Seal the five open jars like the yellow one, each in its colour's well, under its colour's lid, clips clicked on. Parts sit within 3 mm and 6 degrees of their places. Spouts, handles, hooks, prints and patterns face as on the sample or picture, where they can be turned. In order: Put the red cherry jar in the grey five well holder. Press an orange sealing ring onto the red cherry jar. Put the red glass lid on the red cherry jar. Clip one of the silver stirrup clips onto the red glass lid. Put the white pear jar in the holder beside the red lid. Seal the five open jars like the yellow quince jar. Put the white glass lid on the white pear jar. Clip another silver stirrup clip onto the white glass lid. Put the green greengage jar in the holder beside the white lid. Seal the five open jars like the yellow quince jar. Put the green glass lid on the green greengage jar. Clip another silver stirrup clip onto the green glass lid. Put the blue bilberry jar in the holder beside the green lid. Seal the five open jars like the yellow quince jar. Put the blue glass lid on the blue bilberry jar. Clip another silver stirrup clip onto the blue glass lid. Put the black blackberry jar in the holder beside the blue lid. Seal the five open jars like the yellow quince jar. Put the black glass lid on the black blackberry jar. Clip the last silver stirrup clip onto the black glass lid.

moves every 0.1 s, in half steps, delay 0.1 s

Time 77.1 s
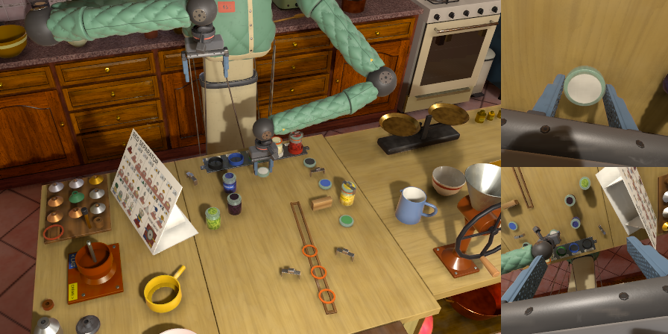C541 R465685567500600500402500478110e343648589 L513816609500600500404500472053e627733649

L542422584e557464537
L550432601e564468553
L551444602e559470557
L547456597e553472558
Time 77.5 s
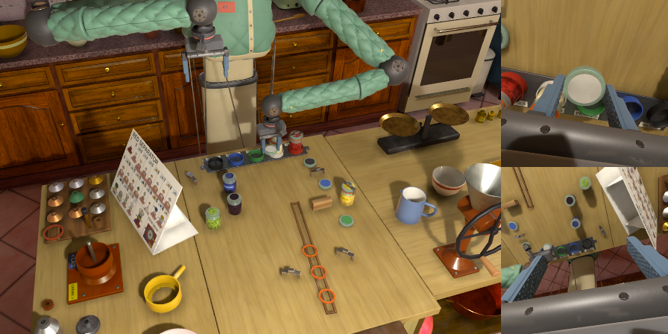C541 R466685568500600500402500478110e343648589 L521800626500600499404500472053e640725657

L542470586e545476555
L529494559
L516514531
L506514513
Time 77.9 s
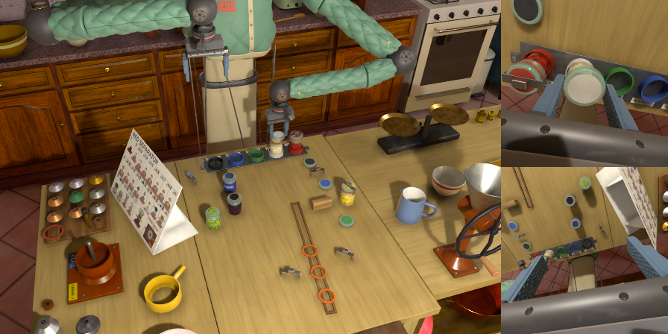C541 R466684568500600500402500478110e343648589 L529797642500600500404500472053e649721670

hold
hold
hold
L493508522
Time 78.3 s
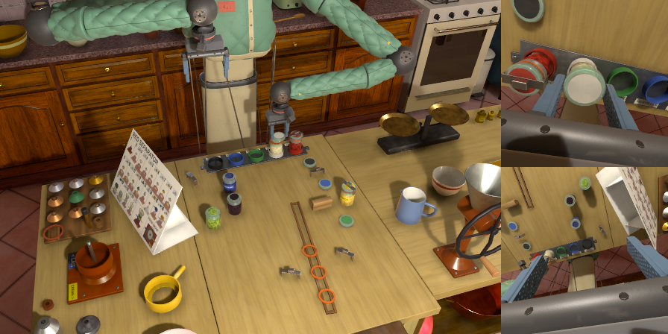C541 R466685567500600500402500478110e343648589 L529798642500600500404500472053e650722670

L488520537
L490530534
L495532518
L499522509
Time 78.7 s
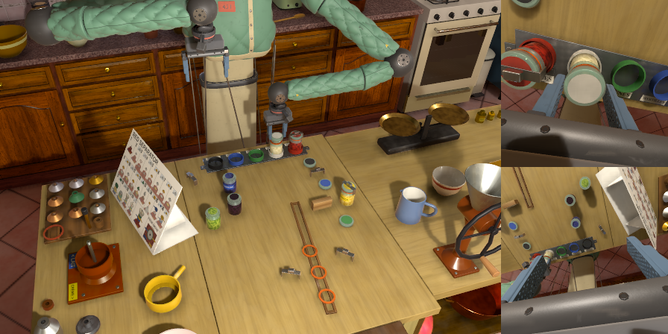C541 R466684568500600500402500478110e343648589 L527804648500600500404500472053e648726673

L499510502
hold
L499498502500500500514
hold
